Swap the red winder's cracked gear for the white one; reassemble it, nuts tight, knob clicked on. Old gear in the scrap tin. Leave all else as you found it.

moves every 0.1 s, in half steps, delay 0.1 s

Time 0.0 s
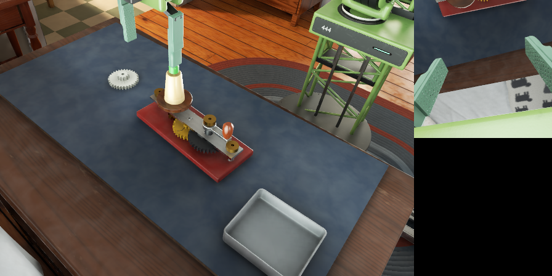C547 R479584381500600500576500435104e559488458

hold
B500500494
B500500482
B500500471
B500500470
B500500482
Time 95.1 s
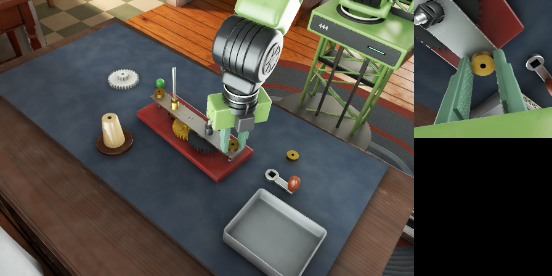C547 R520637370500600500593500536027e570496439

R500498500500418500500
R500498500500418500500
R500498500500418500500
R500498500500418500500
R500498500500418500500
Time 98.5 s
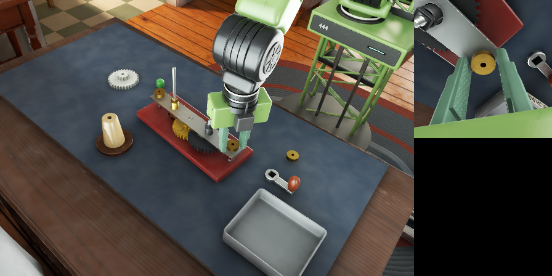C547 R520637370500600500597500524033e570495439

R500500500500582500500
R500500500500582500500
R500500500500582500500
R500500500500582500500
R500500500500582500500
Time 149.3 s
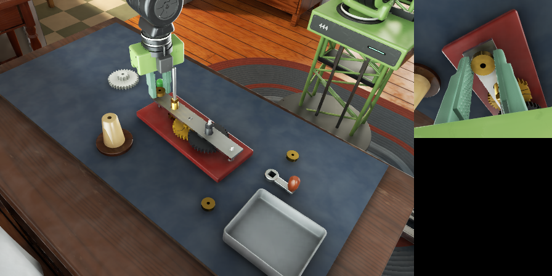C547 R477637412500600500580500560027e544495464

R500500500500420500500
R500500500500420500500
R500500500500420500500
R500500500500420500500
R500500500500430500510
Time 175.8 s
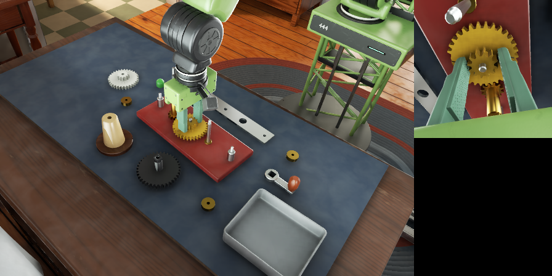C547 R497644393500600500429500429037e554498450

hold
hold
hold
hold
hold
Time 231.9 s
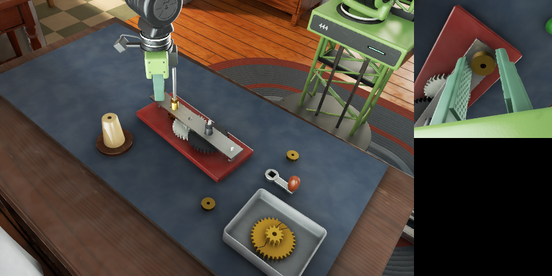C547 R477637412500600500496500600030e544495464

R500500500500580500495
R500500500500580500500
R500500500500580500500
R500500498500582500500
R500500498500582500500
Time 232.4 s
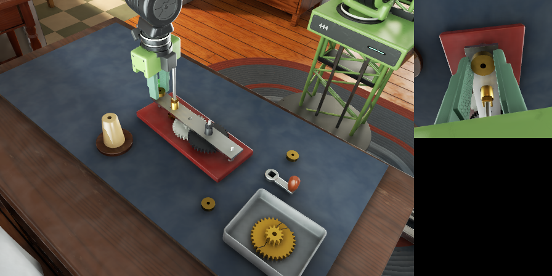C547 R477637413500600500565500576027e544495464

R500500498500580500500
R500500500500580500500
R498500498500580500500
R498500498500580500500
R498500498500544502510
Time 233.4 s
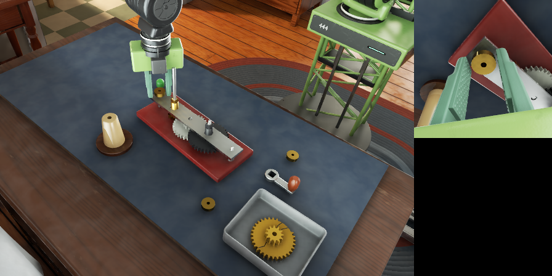C547 R477637412500600500596500528034e544495464

R500502500500420500500
R500500500500420500500
R500500500500420500500
R500500500500420500500
R500500500500420500500
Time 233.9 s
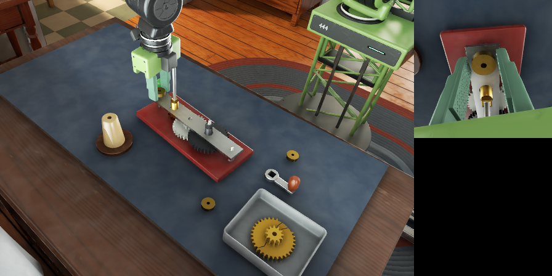C547 R477637412500600500550500586034e544495464

R500500500500420500500
R500500500500430500490
R500500500500486500500
R500500500500548500500
R500500500500576500500
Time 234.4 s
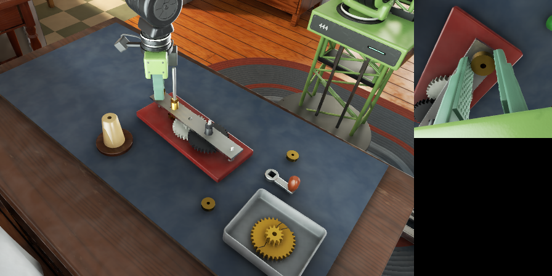C547 R477637412500600500498500600028e544495464

R500500500500580500500
R500500500500580500495
R500500500500580500500
R500500500500582500500
R500500498500582500500
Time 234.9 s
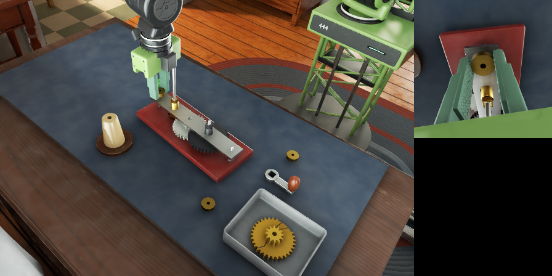C547 R477637413500600500565500576027e544495464

R500500498500580500500
R500500498500580500500
R500500500500580500500
R498500500500580500500
R498500498500544500510
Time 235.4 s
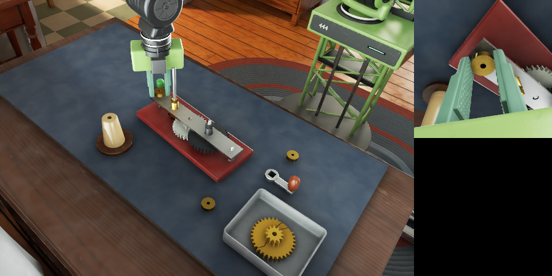C547 R477637413500600500600500510027e544495464

R498500498500480500506
R500500500500434500500
R500500502500420500500
R500500500500420500500
R500500500500420500500
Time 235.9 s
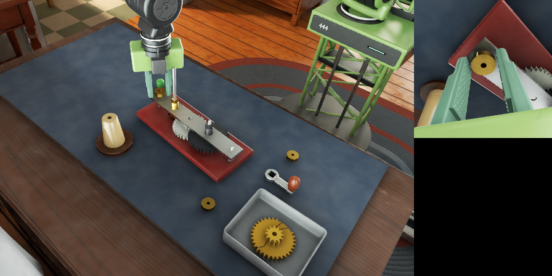C547 R477637412500600500598500521033e544495464

R502500500500420500500
R500500500500420500500
R500500500500420500500
R500500500500420500500
R500500500500420500500
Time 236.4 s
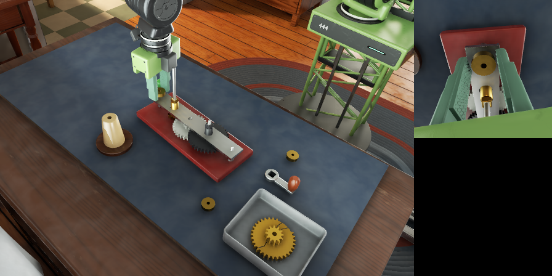C547 R477637412500600500550500586033e544495464

R500500500500420500500
R500500500500430500491
R500500500500486500500
R500500500500548500500
R500500500500576500494
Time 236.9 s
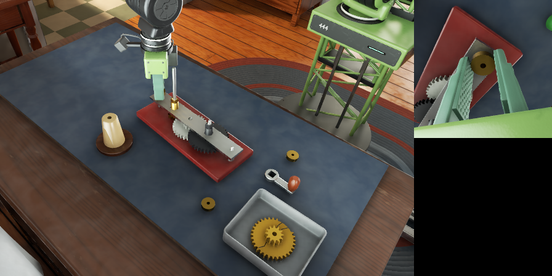C547 R477637412500600500497500600028e544495464

R500500500500580500500
R500500500500582500500
R500500500500582500500
R500500500500580500500
R500500500500580500500
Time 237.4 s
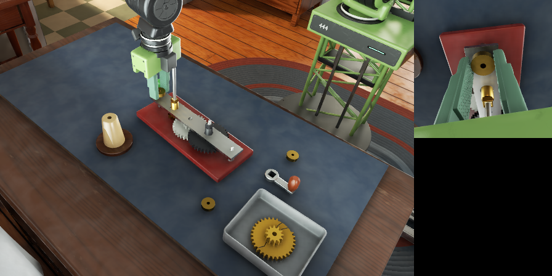C547 R477637413500600500566500575027e544495464

R500500498500580500500
R500500498500580500500
R500500498500580500500
R498500500500580500500
R498500500500544500510
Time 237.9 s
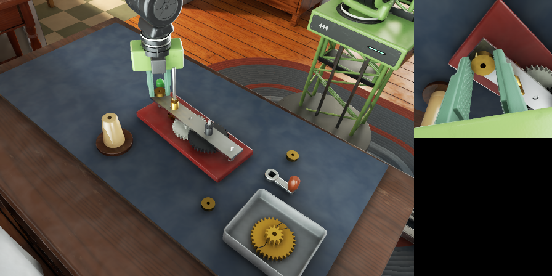C547 R477637413500600500600500510027e544495464

R498500498500480500506
R500500498500434500500
R500500500500420500500
R500500502500420500500
R500500500500420500500
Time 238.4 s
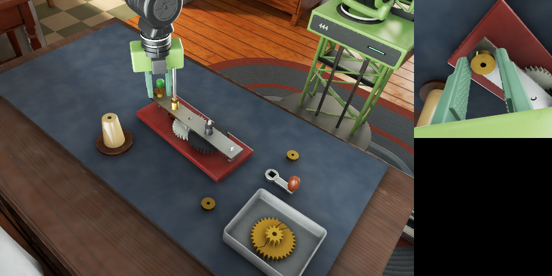C547 R477637412500600500596500528033e544496464

R500500500500420500500
R500500500500420500500
R500500500500420500500
R500500500500420500500
R500500500500420500500
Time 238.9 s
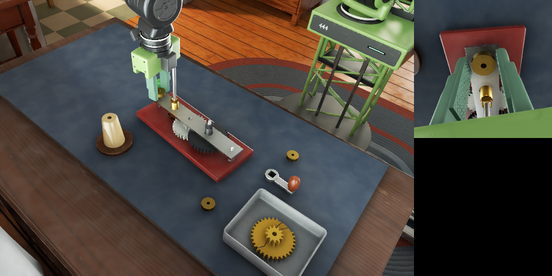C547 R477637412500600500550500586033e544496464

R500500500500420500500
R500500500500430500491
R500500500500486500500
R500500500500548500500
R500500500500576500500
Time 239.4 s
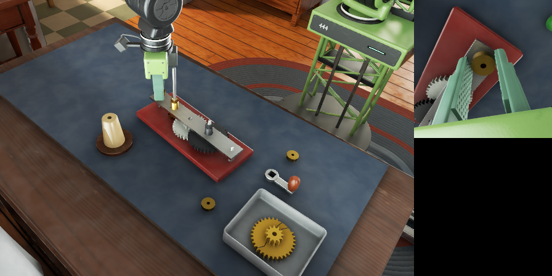C547 R477637412500600501497499600027e544496464

R500500500500580500495
R500500500500580500500
R500500498500582500500
R500500498500582500500
R500500498500580502500
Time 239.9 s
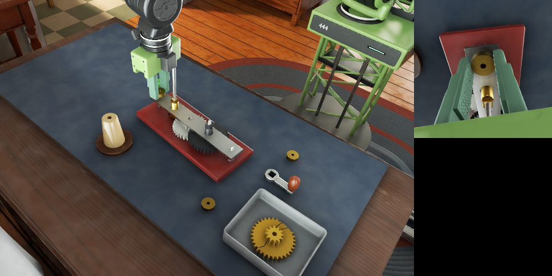C547 R477637413500600500566499575027e544496464

R500500498500580502500
R500500498500580500500
R500500498500580500500
R498500498500580500500
R498500498498544500510
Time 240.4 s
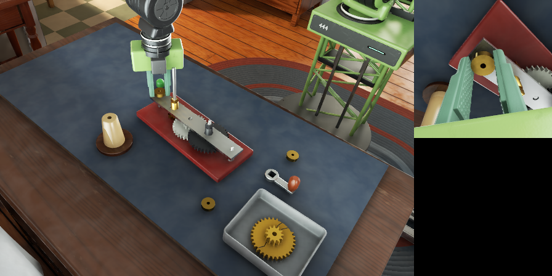C547 R477637413500600501600500510027e544495464

R498500498498480500507
R498500498500434500500
R498500498500420500500
R500500500500418500500
R500500502500418500500
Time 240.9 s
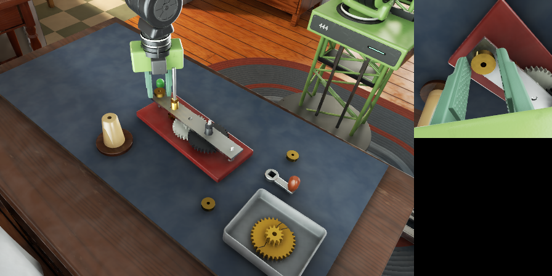C547 R477638412500600500596500528034e544496464

R500500500500418500500
R500500500500420500500
R502500500500420500500
R500500500500420500500
R500500500500420500500
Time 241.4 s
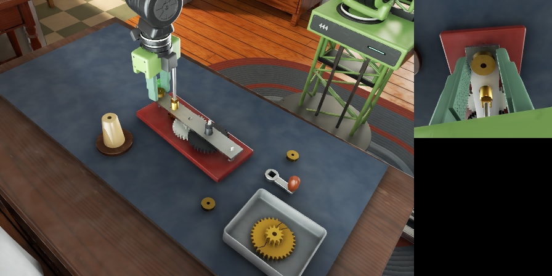C547 R477637412500600500550500587034e544495464

R500500500500420500500
R500500500500426500500
R500500500500454500500
hold
R500500500500498500500
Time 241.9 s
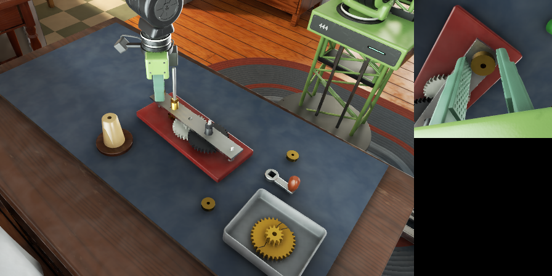C547 R477638412500600500487500599034e544495464

hold
R500500500500506500490
R500500500500534500500
R500500500500564500500
R500500500500578500500
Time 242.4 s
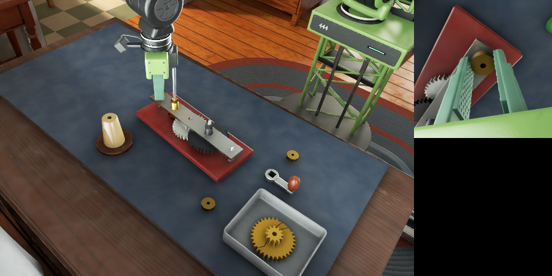C547 R477637412500600500497500600027e544495464

R500500500500580500500
R500500500500580500495
R500500500500580500500
R500500500500580500500
R500500500500580500500
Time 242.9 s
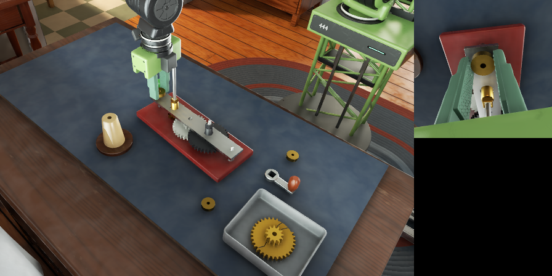C547 R477638413500600500560500580027e544495464

R500500498500580500500
R500500498500580500500
R500500500500580500500
R498500500500580500500
R498500500500544500510
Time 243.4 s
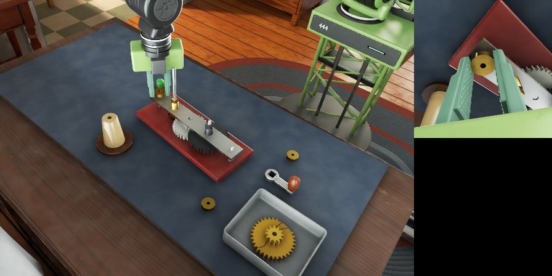C547 R477638413500600500599500510027e544495464

R498500498500480500507
R500500498500436500500
R500500500500420500500
R500500500500418500500
R500500500500420500500
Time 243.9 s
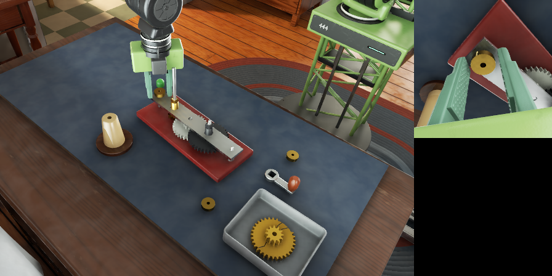C547 R477638412500600500596500528034e544496464

R500500500500420500500
R500500500500420500500
R500500500500420500500
R500500500500420500500
R500500500500420500500
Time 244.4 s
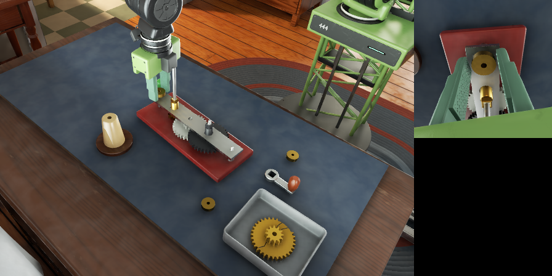C547 R477638412500600500550500587034e544496464

R500500500500420500500
R500500500500432500490
R500500500500488500500
R500500500500546500500
R500500500498574500500
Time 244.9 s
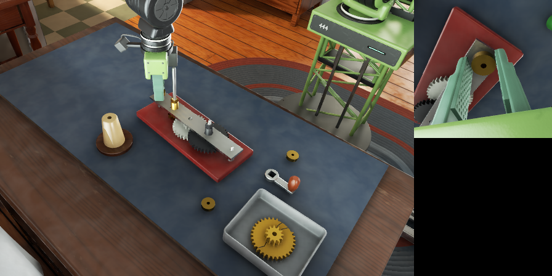C547 R477638412500600500494500600031e544496464

R500500500498582500500
R500500500500582500494
R500500500500580500500
R500500498500580500500
R500500498500580500500
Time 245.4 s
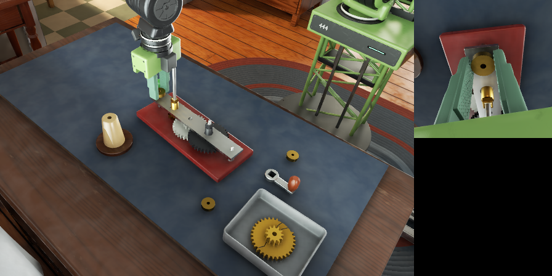C547 R477638413500600500565500576027e544495464

R500500498500580500500
R500500498500580500500
R500500498500580500500
R500500498500580500500
R498500498500544500510
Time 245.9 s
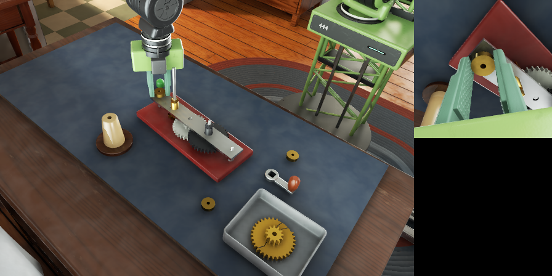C547 R477638413500600500599500510027e544495464

R498500498500480500506
R500500498500436500500
R500500500500420500500
R500500500500418500500
R500500500500420500500
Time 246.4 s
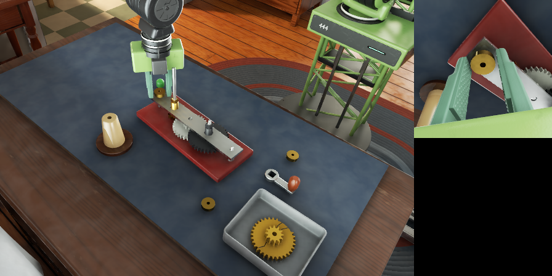C547 R477638412500600500596500528033e544495464

R500500500500420500500
R500500500500420500500
R500500500500420500500
R500500500500420500500
R500500500500420500500
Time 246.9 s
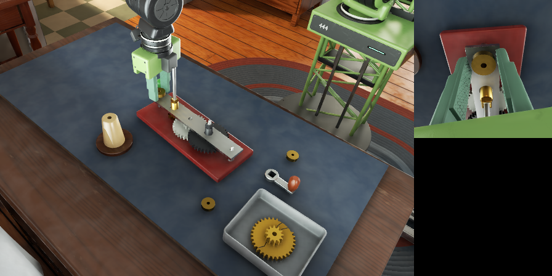C547 R477638412500600500550500587033e544495464

R500500500500420500500
R500500500500432500491
R500500500500488500500
R500500500500546500500
R500500500500576500494
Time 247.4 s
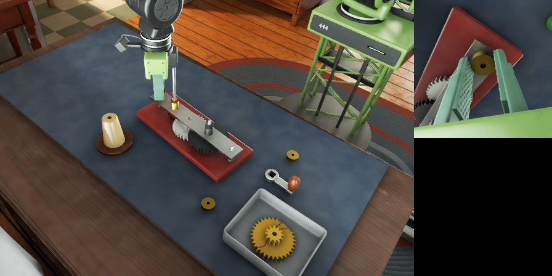C547 R477638412500600500498500600028e544495464

R500500500500582500500
R500500500500580500500
R500500500500580500500
R500500500500580500500
R500500500500580500500
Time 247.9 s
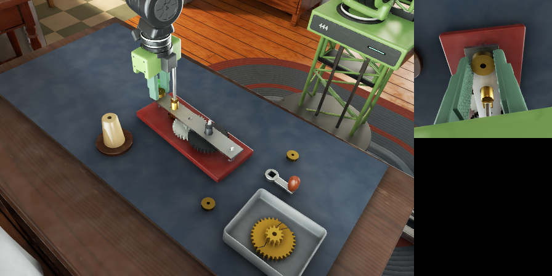C547 R477638412500600500566500576027e544495464

R500500500500580500500
R500500498500580500500
R500500498500580500500
R500500500500580500500
R498500500500544500510
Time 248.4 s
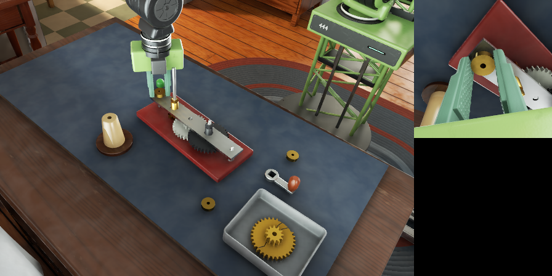C547 R477638413500600500599500510027e544496464

R498500500500480500506
R500500498500436500500
R500500500500422500500
R500500500500418500500
R500500500500418500500
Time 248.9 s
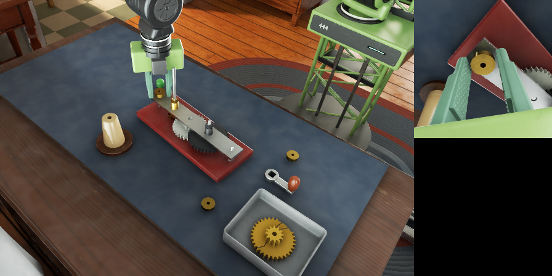C547 R477638412500600500596500528033e544496464

R500500500500420500500
R500500500500420500500
R500500500500420500500
R500500500500420500500
R500500500500420500500
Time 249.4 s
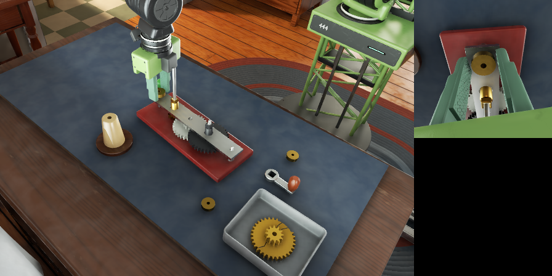C547 R477638412500600500550500587033e544496464

R500500500500420500500
R500500500500432500491
R500500500500488500500
R500500500500548500500
R500500500500576500495
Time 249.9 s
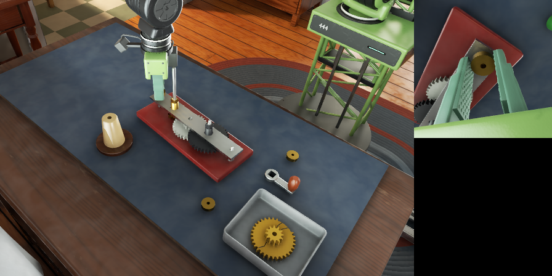C547 R477638412500600500498500600027e544496464

R500500500500580500500
R500500500500580500500
R500500500500580500500
R500500500500580500500
R500500498500580500500
